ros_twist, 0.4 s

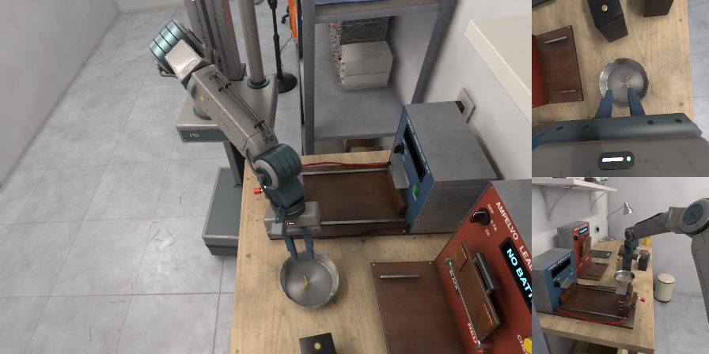R 675 346 138, 33 19 -92, 4 -98 -19, 26. Camera 979 370 791, -61 -15 -77, -10 99 -11

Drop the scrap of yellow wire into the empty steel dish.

finished: true
